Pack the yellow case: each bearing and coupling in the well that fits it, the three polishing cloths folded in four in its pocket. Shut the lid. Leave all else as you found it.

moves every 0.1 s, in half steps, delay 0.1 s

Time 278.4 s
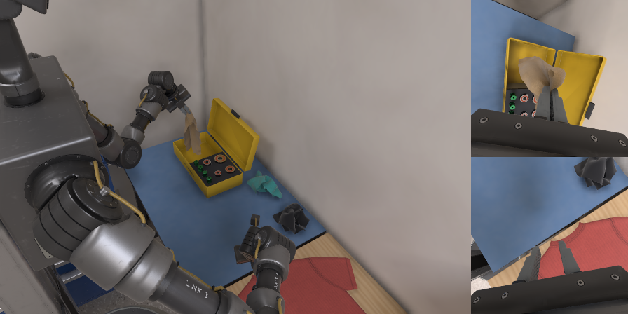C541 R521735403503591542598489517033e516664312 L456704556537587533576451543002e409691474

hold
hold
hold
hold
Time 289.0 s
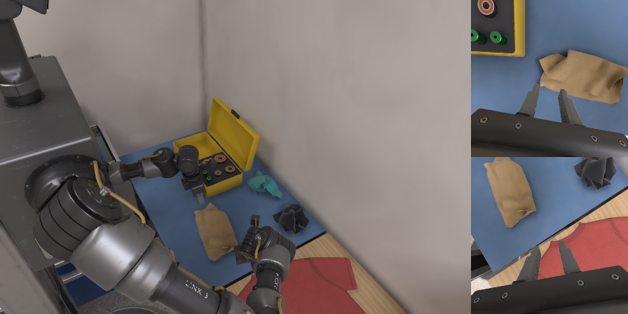C541 R521735403503591542598489517033e516664312 L474743471515599509536503407034e391700453

Le502498521
hold
Le509496519
Le515494521
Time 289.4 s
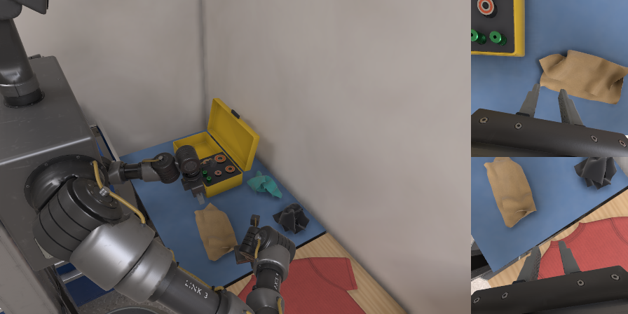C541 R521735403503591542598489517033e516664312 L474743471515599509536503407034e391700457

Le517494521
Le520494518
Le522492518
Le524492519
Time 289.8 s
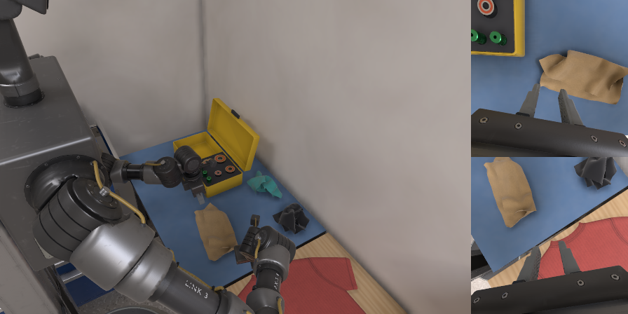C541 R521735403503591542598489517033e516664312 L474743471515598509536503407034e395699461

Le528490518
Le532488519
Le532488519
Le530488521
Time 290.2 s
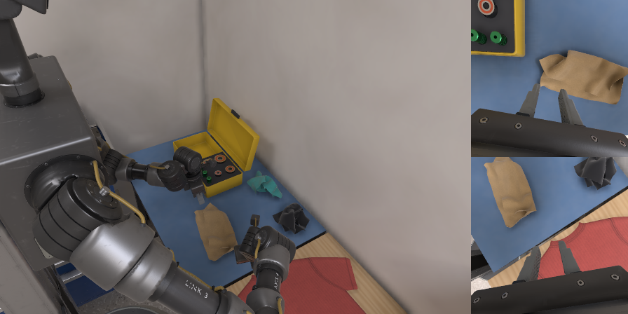C541 R521735403503591542598489517033e516664312 L474743471515598509536503407034e400697464

hold
hold
hold
hold
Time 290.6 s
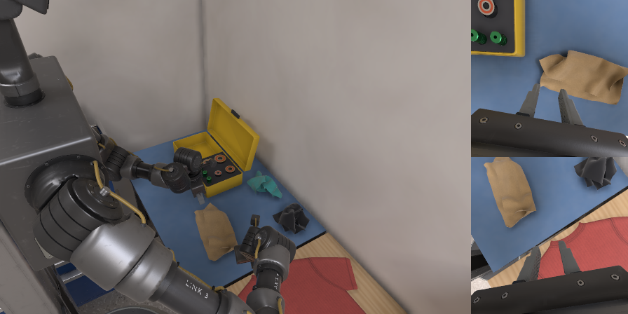C541 R521735403503591542598489517033e516664312 L474743471515598509536503407034e402696466

R493504504496496499500 L498502499500512500500
R485508508495490496500 L498504501501524502500e484510481
R478510513493484496500 L496506501501534502500
R476512512491482495500 L495506503501538502500e478512473
